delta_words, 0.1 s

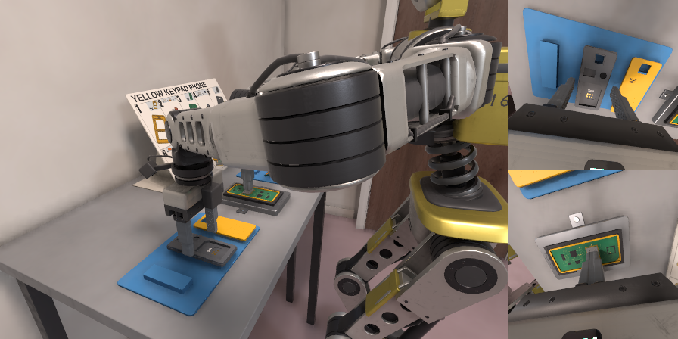R -23 325 666, 0 100 0, -90 0 43, 0. L -108 325 447, 0 100 0, 43 0 90, 66. Base. Camera 362, -1 39 92, 100 2 0

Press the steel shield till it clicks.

R down 8 tipaway 0 L right 0 B500500500
